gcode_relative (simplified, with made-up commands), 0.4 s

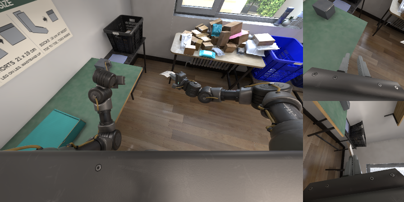R 677 -146 190, 84 49 -24, 21 12 97, 0. L 577 205 230, 64 0 -77, -2 -100 -1, 24. Base. Head 0 57. Camera 119 0 711, 54 0 -84, 0 -100 0

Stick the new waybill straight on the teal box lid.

T1 G91 G1 X0.4 Y0.9 Z-0.1 A0.0 B0.0 C0.0 S1.9
T2 G91 G1 X-0.4 Y1.0 Z0.5
M100 (base) 1.0 0.0 5.3
